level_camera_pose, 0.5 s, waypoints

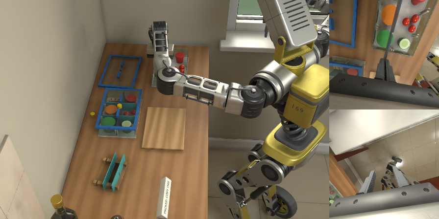R 475 1134 1563, 0 100 0, 98 0 -19, 48. L -37 1179 1390, 0 100 0, 99 -1 -12, 2. Base. Camera 1305, -1 72 69, 100 2 0
R619783641500600500598500481048 L491795597500600500599499488002 B500500500

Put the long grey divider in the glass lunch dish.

L501799619500600500599500489000
